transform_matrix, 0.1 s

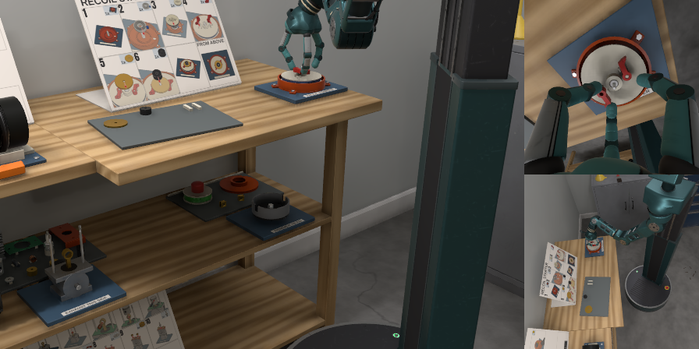R 181 -486 76, 0 0 -100, -94 34 0, 51, tips 0 -26 152, 43 25 152, -23 13 153. Base. Camera 351 1373 555, -3 -92 -40, -100 3 2
matrix: -0.343 -0.939 0.002 0.181 -0.939 0.343 0.002 -0.486 -0.002 -0.001 -1.000 0.076; gripper: 0.051; thumb: 0.000 -0.026 0.152; index: 0.043 0.025 0.152; middle: -0.023 0.013 0.153
base: 0.000 0.000 0.000

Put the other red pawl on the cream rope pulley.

matrix: -0.342 -0.940 0.002 0.182 -0.940 0.342 0.001 -0.487 -0.002 -0.002 -1.000 0.072; gripper: 0.036; thumb: 0.000 -0.021 0.151; index: 0.044 0.025 0.152; middle: -0.016 0.009 0.151
